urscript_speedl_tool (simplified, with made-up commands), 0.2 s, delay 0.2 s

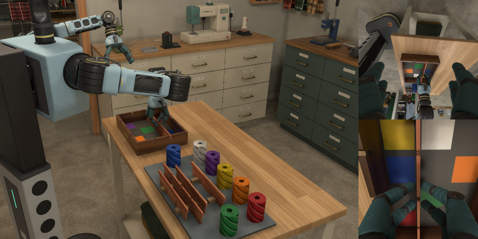R -100 693 1404, -2 100 1, -91 -2 -42, 9, tips 19 -12 131, 19 13 131, -19 13 131, -19 -12 131. L -301 498 1677, 24 88 -41, 87 -1 50, 112, tips 19 66 131, 19 -66 131, -19 -66 131, -19 66 131. Base. Camera 748, 0 44 90, 100 0 0

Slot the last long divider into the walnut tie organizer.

right: speedl(in_tool([0.003, 0.003, -0.090, 0.00, 0.00, 0.00]), a=5)
right: rq_move(228)
right: set_thumb([0.000, 0.000, 0.000])
right: set_index([0.000, 0.000, 0.000])
right: set_middle([0.000, 0.000, 0.000])
right: set_ring([0.000, 0.000, 0.000])
left: speedl(in_tool([0.000, 0.000, 0.000, 0.00, 0.00, 0.00]), a=5)
left: rq_move(0)
left: set_thumb([0.000, 0.000, 0.000])
left: set_index([0.000, 0.000, 0.000])
left: set_middle([0.000, 0.000, 0.000])
left: set_ring([0.000, 0.000, 0.000])
set_base([0.000, 0.000, 0.00])
